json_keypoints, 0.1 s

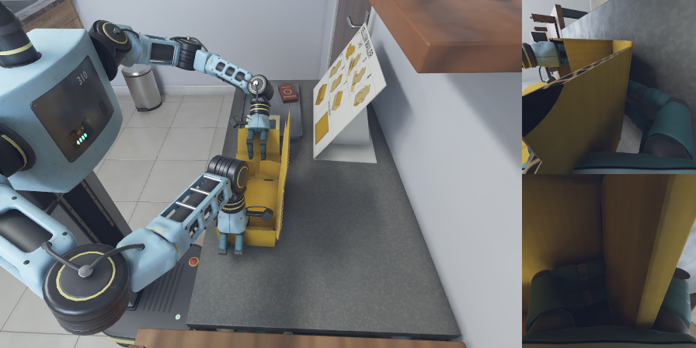R 440 -117 853, 1 -19 -98, 0 -98 19, 4, tips 19 -9 105, 19 11 107, -19 11 108, -19 -9 104. L 466 137 906, 2 -81 -59, -1 59 -81, 25, tips 19 24 121, 19 -17 117, -19 -18 120, -19 22 128. Base. Camera 564 -476 1494, -10 69 -72, 99 11 -4
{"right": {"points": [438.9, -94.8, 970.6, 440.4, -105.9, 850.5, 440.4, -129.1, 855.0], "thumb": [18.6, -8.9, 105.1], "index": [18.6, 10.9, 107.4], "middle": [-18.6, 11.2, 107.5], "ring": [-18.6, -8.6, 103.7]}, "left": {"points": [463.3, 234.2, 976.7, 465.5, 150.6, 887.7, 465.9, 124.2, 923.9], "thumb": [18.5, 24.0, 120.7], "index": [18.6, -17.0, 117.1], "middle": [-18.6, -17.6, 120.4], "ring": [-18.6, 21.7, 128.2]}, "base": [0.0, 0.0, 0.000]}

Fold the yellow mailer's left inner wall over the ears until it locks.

{"right": {"points": [439.0, -93.0, 966.9, 440.3, -107.4, 847.4, 440.3, -127.0, 851.4], "thumb": [18.5, -4.0, 103.0], "index": [18.6, 0.9, 99.7], "middle": [-18.6, 2.1, 100.5], "ring": [-18.6, -2.4, 101.7]}, "left": {"points": [463.7, 233.3, 977.4, 465.1, 146.0, 893.4, 465.2, 126.7, 919.9], "thumb": [18.5, 17.2, 110.9], "index": [18.6, -10.1, 106.8], "middle": [-18.6, -9.7, 108.5], "ring": [-18.6, 8.6, 112.3]}}
